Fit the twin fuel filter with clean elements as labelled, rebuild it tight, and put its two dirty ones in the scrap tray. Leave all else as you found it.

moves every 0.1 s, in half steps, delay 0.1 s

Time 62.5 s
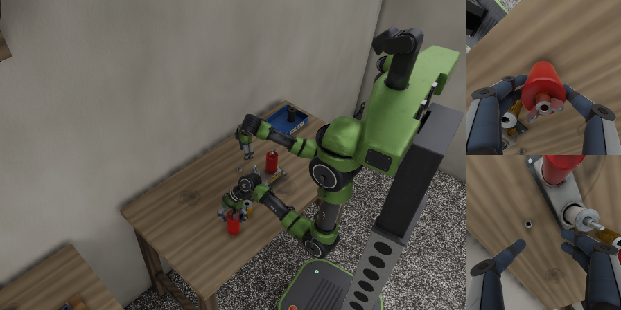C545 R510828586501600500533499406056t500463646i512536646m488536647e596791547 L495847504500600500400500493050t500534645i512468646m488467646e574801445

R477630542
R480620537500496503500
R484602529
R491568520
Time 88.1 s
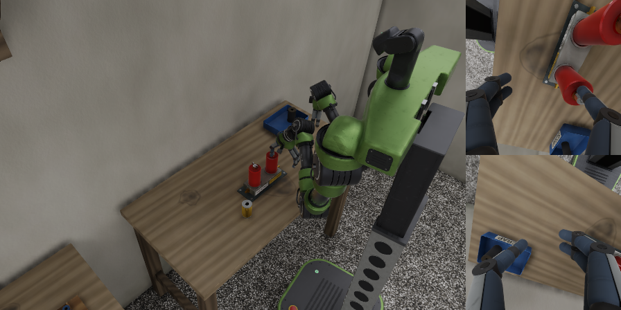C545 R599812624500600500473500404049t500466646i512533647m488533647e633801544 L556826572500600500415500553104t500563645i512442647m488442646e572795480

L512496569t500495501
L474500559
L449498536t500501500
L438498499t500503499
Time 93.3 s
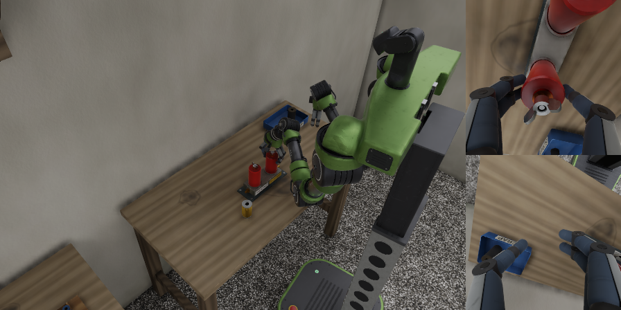C545 R599812624500600500473500404049t500466646i512533647m488533647e633801544 L543836585500600499415501553053t500536646i512465647m488466646e568790490

Lt500477493i500518496m500518496
Lt500479494
Lt500479494i500518496m500519496
hold
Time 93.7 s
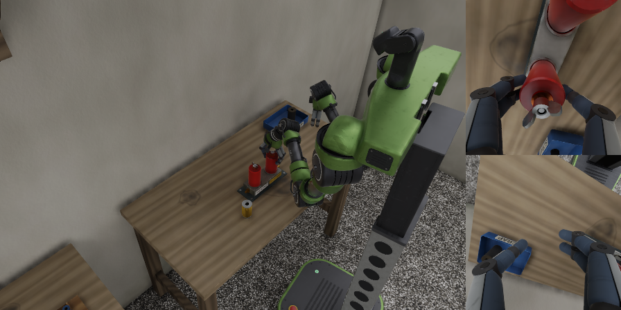C545 R599812624500600500473500404049t500466646i512533647m488533647e633801544 L542837585500600500415500553050t500533645i512466646m488467646e568790490

L501496496
L500486497
L500470497
L501446499
L501424499
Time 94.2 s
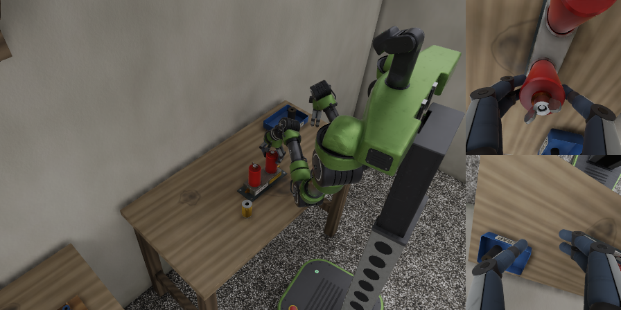C545 R599812624500600500473500404049t500466646i512533647m488533647e633801544 L542835585500600500415500553049t500533644i512466646m488467646e568790490

L501404499
L500388497
L500378497
L500376494
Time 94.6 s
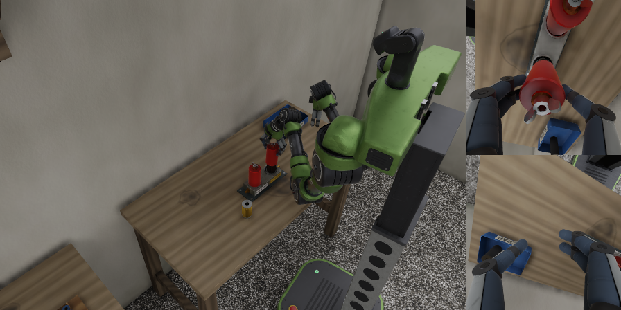C545 R599812624500600500473500404049t500466646i512533647m488533647e633801544 L542821585500600500415500553049t500533644i512466646m488467646e567789492

L495378486500498500500
R497498494 L486386472500494500500
R478500480500494500500 L465416439500486500500
R451504461500486500500 L445448409500478500500
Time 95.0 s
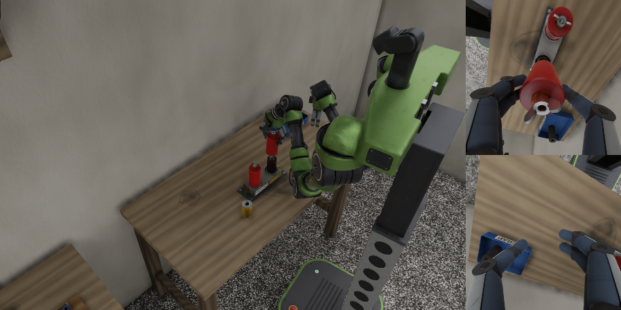C545 R598812624500600500473500404049t500466646i512533647m488533647e633801544 L541802583500600500414500552049t500533644i512466646m488467646e567786497

R423508441500476500500 L431478383500472500500
R403510427500470500500 L422490372500468500500
R392510421501466501500 L421498367500466500500
R389512418501466501500 L421502367499466499500
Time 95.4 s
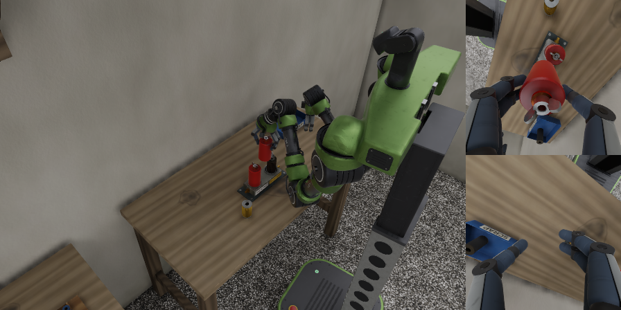C545 R587813616501600500485500401049t500466646i512533647m488533647e633801542 L531798566500600501408500539049t500533644i512466646m488467646e564790490

R388512419500466503500 L424512370499466499500
R386512418499466501500 L424524373497468500500
R386512418499464501500 L425540375499468501500
R387512415499464501500 L427554379499470501500
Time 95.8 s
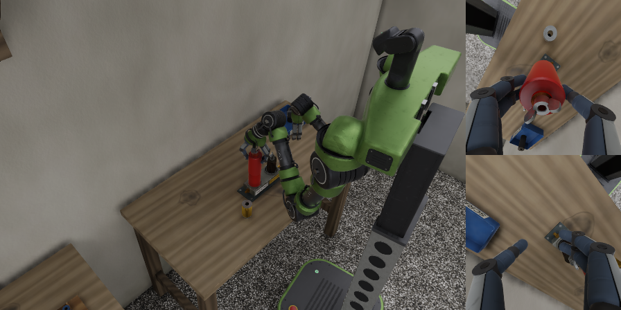C545 R569815603501600500503500400049t500466646i512533647m488533647e631801541 L518801546501600500402501521049t500533644i512466646m488467646e561795479

R387512415499464501500 L429566382500470500500
R391512417499466501500 L431570383500470500500
R405516428500470503500 L432574385499470501500
R423522441500476503500 L434574386499472501500
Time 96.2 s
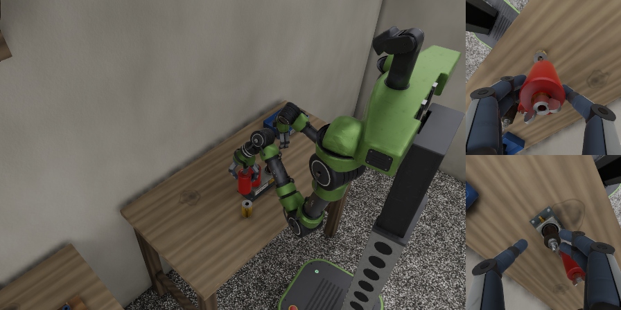C545 R551817591501600500522500403049t500466646i512533647m488533647e626800542 L507811528501600501400501505049t500533644i512466646m488467646e562799465

R451518461500484503500 L434574386499472501500
R475510480 L435574387500472500500
L434572386499470501500
L432574387500470503500
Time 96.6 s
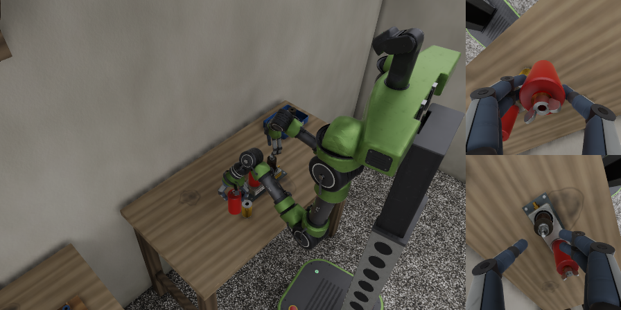C545 R543820585500600500531500405049t500466646i512533647m488533647e622800541 L496823510501600501401501490049t500533644i512466646m488467646e566801454

R501500499500500500500 L432574387500470503500
L432574387499472501500
L432572387499472501500
L435572390499472501500
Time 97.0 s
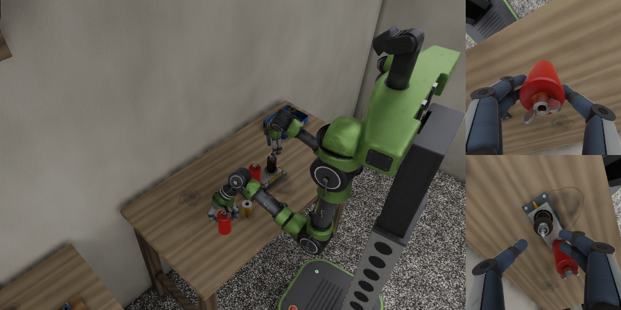C545 R542820585500600500531500405049t500466646i512533647m488533647e622800541 L485835493501600501403501474049t500533644i512466646m488467646e570801449

R503498500 L443568402499474501500
L454562419499480501500
L471542447499486501500
hold
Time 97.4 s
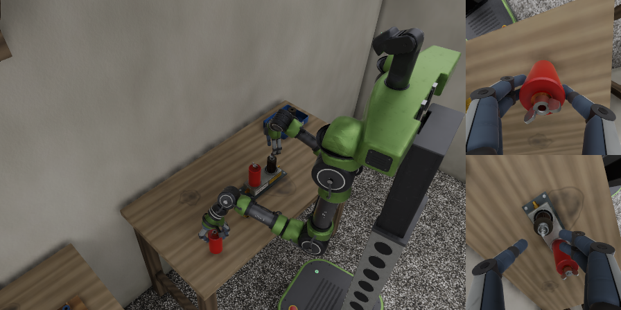C545 R542820585500600500531500405049t500466646i512533647m488533647e622800542 L476846478501600500408501461049t500533644i512466646m488467646e570801448

hold
hold
hold
hold
hold
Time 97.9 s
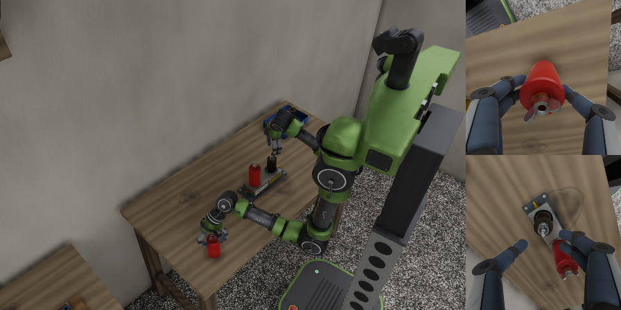C545 R542820585500600500531500405049t500466646i512533647m488533647e622800542 L474848476500600500409500459049t500533644i512466646m488467646e569801448

R503500500 L501498501
R504500501 L503498503
hold
hold
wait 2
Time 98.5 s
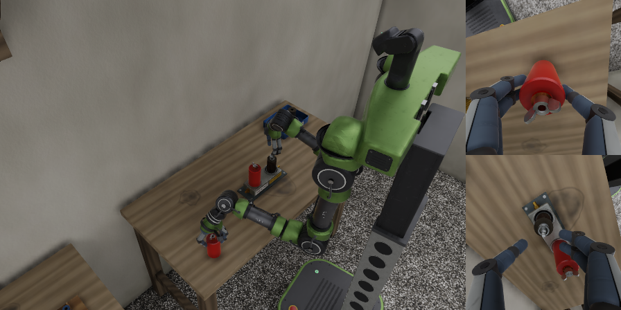C545 R543820585500600500531500405049t500466646i512533647m488533647e622800542 L474848476500600500409500459049t500533644i512466646m488467646e569801448

R504524501t500509500i500491500m500491500
R506550503499498499500t500512500i500488500m500488500
R507572504t500512500i500488500m500488500
R506576503t500512500i500487500m500488500
R504556501t500503499i500497499m500498499 Lt500480495m500519495
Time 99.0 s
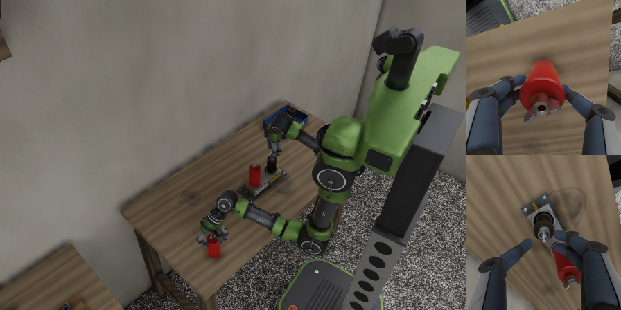C545 R543826585501600500532500405030t500476646i512523647m488523647e624800541 L474848476500600500409500459049t500533644i512466646m488467646e569801448

R503532500t500506498i500495499m500495499
Rt500501500i500499500m500499500
Rt500505499i500496499m500496499
Rt500507498i500494498m500494498
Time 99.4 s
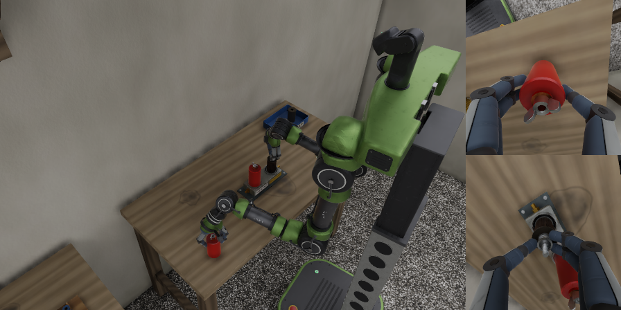C545 R543833586501600500532499405018t500482645i512517646m488518646e627800540 L474848476500600500409500459049t500533644i512466646m488467646e569801448

Rt500506498
Rm500495499
Ri500496499
R503494497t500506498
R501472499
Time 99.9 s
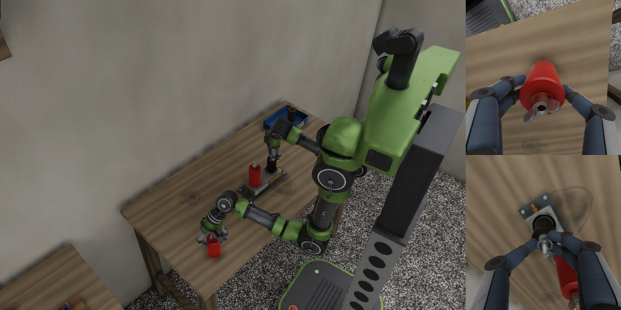C545 R543833586501600500532499405015t500484645i512516646m488517646e627800540 L474848476500600500409500459049t500533644i512466646m488467646e569801448

R503446500i500495499
R508422503500502500500m500494498
R518414507500506500500t500506498
R551428526500516500500t500507498i500494498
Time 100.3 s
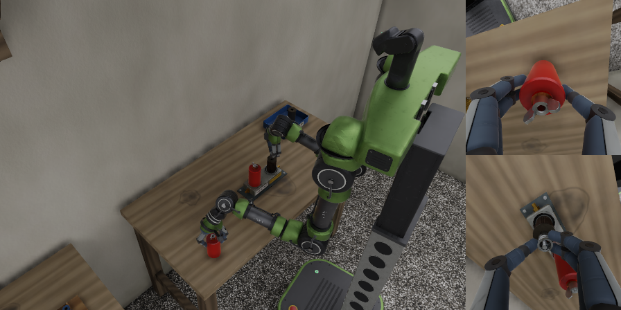C545 R543827586500600500532500405015t500484645i512516646m488517646e625800541 L474848476500600500409500459049t500533644i512466646m488467646e569801448

R584454544500526500500
R608494557500532500500
R611530557500534500500t500507497m500493498 L503496500
R594574548500528500500t500508497i500493498
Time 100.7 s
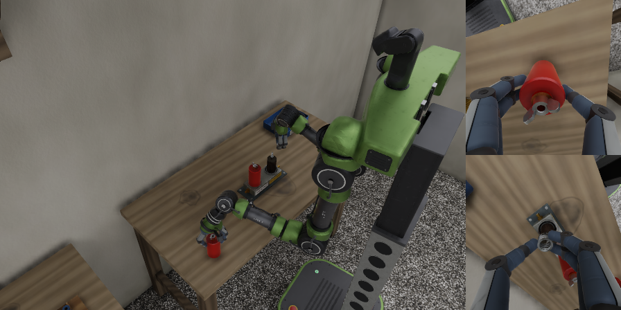C545 R553819591500600500521500402015t500484645i512516646m488516646e627800541 L474848476500600500409500459049t500533644i512466646m488467646e569801448

R574608536500522500500
R558632528501518499500
R548642523501516499500
R545646520501514499500
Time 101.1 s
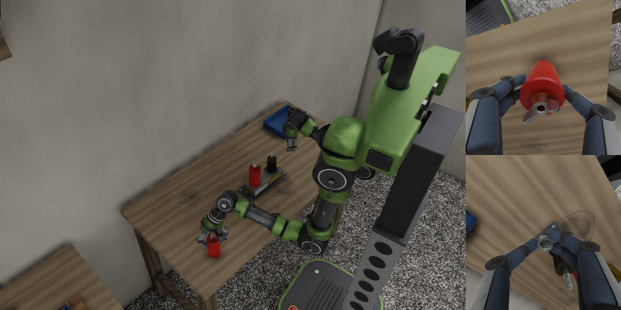C545 R566833598500600499507499400014t500485644i512516646m488516646e637801536 L475848476500600500409500459049t500533644i512466646m488467646e569801448

R542644520501512501500
R538632516501510501500
R528612512501508501500
R518576504
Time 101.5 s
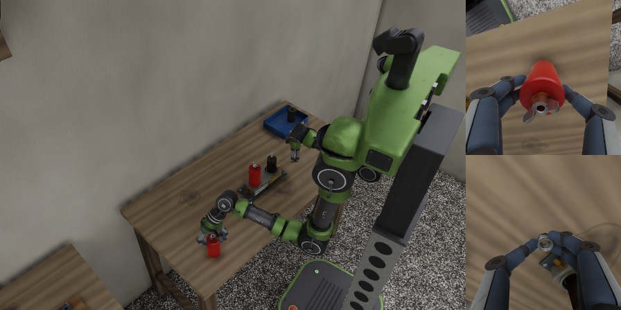C545 R573855601500600499500499400014t500485644i512516646m488516646e642801533 L474848476500600500409500459049t500533644i512466646m488467646e569801448

hold
hold
hold
R503500500
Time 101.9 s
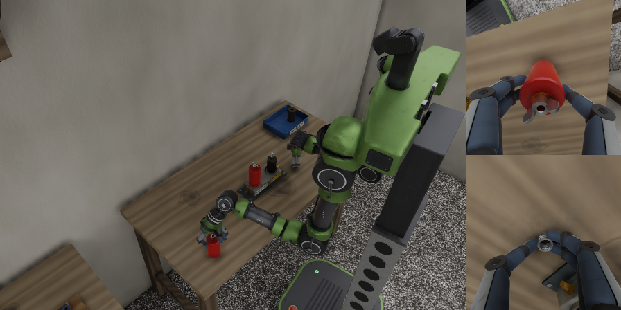C545 R575865602500600500498500400014t500485644i512516646m488516646e643801532 L474848476500600500409500459049t500533644i512466646m488467646e569801448

hold
Rt500506498i500495498m500495498
R503498500t500502499i500498499m500498499
R501496499t500499500i500501500m500501500
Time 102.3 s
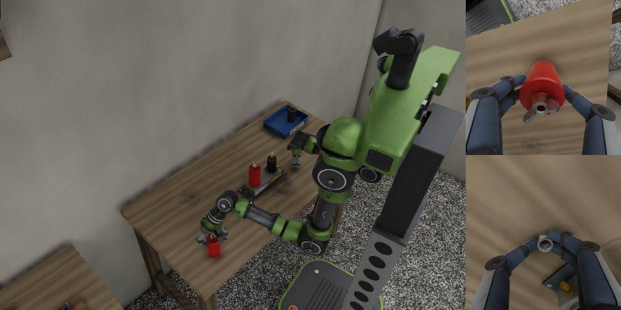C545 R575865602500600500498500400014t500484644i512516646m488516646e643801532 L474848476500600500409500459049t500533644i512466646m488467646e569801448

Rt500498500i500502500m500502500
Rt500497500i500503500m500503500
Rt500496500i500504500m500504500
R501494501t500487500i500513500m500512500
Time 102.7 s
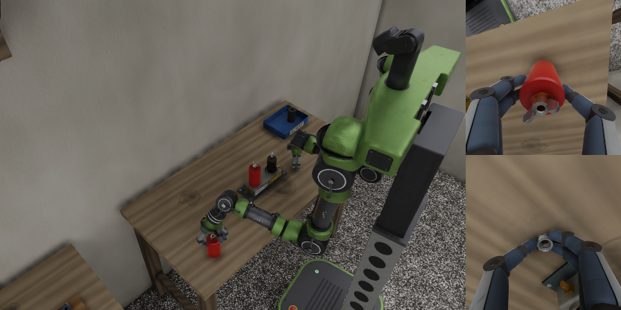C545 R575864602500600500498500400020t500482645i512518646m488519646e643801532 L474848476500600500409500459049t500533644i512466646m488467646e569801448

R501472501t500480501i500520500m500519500
R500446500t500477501i500523500m500522500
R492414494500496500500
R482392487500494500500
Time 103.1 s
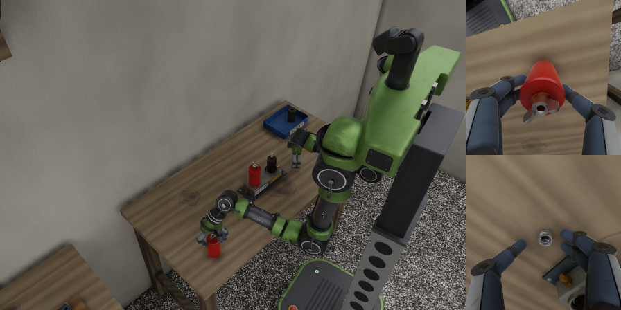C545 R575860602500600500498500400060t500461646i512538647m488538647e643801532 L474848476500600500409500459049t500533644i512466646m488467646e569801448

R471376481500490500500
R464368477500488500500
R458364474500486500500 Lt500481496m500520495
R454364473500484500500
